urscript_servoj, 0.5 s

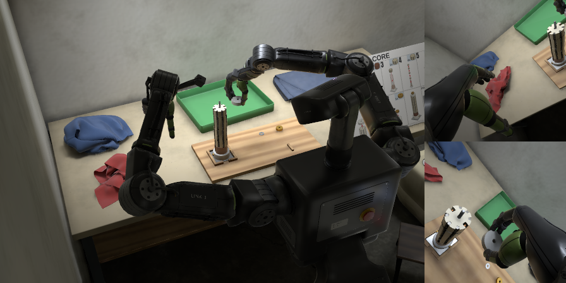R joints 112 11 -90 78 83 -74 51, 549 52 227, 0 0 -100, 94 34 0, 37, tips 15 20 124, 23 70 125, 6 73 125, -10 42 57, -22 42 51. L joints 4 114 34 110 109 -82 32, 378 354 327, 0 0 -100, -100 0 0, 96, tips 15 12 123, 21 -106 124, 4 -106 125, -13 -107 122, -28 -104 102. Torso joints 297. Base. Camera -787 631 1180, 74 -27 -62, -37 -93 -4
servoj([1.9597, 0.1967, -1.5770, 1.3663, 1.4432, -1.2850, 0.8854]) # right
rq_move(157) # right
set_thumb([0.015, 0.020, 0.124]) # right
set_index([0.023, 0.070, 0.125]) # right
set_middle([0.006, 0.073, 0.125]) # right
set_ring([-0.010, 0.042, 0.057]) # right
set_little([-0.022, 0.042, 0.051]) # right
servoj([0.0733, 1.9915, 0.5916, 1.9129, 1.8953, -1.4350, 0.5549]) # left
rq_move(0) # left
set_thumb([0.015, 0.012, 0.123]) # left
set_index([0.021, -0.106, 0.124]) # left
set_middle([0.004, -0.106, 0.125]) # left
set_ring([-0.013, -0.107, 0.122]) # left
set_little([-0.028, -0.104, 0.102]) # left
set_torso([0.297])
set_base([0.000, 0.000, 0.0000])

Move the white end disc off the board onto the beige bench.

servoj([2.0578, 0.0746, -1.5035, 1.2290, 1.5123, -1.3986, 0.8580]) # right
rq_move(196) # right
set_thumb([0.017, 0.054, 0.113]) # right
set_index([0.021, 0.054, 0.121]) # right
set_middle([0.005, 0.055, 0.119]) # right
set_ring([-0.010, 0.043, 0.056]) # right
set_little([-0.021, 0.041, 0.051]) # right
servoj([0.0712, 1.9954, 0.5934, 1.9108, 1.8979, -1.4341, 0.5551]) # left
set_base([0.000, 0.000, 0.0001])
